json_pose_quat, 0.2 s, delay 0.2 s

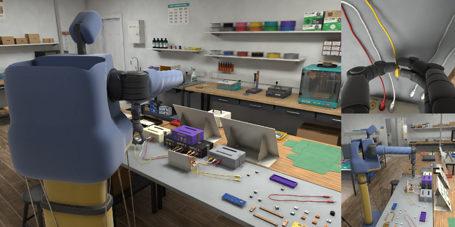R 781 15 37, 1 2 -100, 29 96 2, 3, tips 0 -15 158, 15 6 160, -15 14 161. Base. Camera -1071 -642 890, 93 19 -30, 20 -98 -1
{"arm": {"position": [0.781, 0.015, 0.037], "rotation": [0.002, 0.148, 0.989, 0.008], "gripper": 0.003, "thumb": [0.000, -0.015, 0.158], "index": [0.015, 0.006, 0.160], "middle": [-0.015, 0.014, 0.161]}, "base": [0.000, 0.000, 0.000]}

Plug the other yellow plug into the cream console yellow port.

{"arm": {"position": [0.826, -0.040, 0.055], "rotation": [0.039, 0.257, 0.957, 0.128], "gripper": 0.000, "thumb": [0.000, -0.014, 0.157], "index": [0.015, 0.005, 0.159], "middle": [-0.015, 0.012, 0.160]}}
